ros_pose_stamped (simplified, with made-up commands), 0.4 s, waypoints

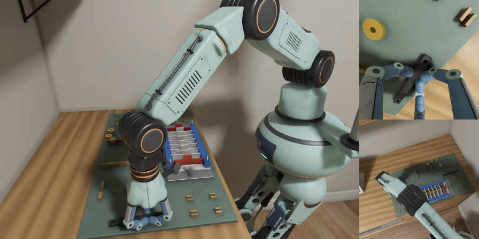R 530 297 868, -1 0 -100, -9 100 0, 10, tips 0 -20 132, 5 7 131, -9 7 129. Base. Camera 524 690 1353, -14 -87 -47, -99 15 2
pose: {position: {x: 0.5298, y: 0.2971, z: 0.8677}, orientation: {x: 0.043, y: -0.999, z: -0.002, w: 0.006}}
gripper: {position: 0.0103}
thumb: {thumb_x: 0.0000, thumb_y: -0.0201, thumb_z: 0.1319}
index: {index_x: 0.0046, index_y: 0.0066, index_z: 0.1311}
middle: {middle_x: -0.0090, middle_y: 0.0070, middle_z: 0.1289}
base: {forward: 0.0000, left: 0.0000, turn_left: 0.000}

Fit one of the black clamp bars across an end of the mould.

pose: {position: {x: 0.5246, y: 0.2898, z: 0.8697}, orientation: {x: 0.043, y: -0.999, z: -0.002, w: 0.003}}
gripper: {position: 0.0000}
thumb: {thumb_x: 0.0000, thumb_y: -0.0103, thumb_z: 0.1268}
index: {index_x: -0.0014, index_y: -0.0055, index_z: 0.1232}
middle: {middle_x: -0.0037, middle_y: 0.0021, middle_z: 0.1254}
base: {forward: -0.0001, left: 0.0000, turn_left: 0.000}
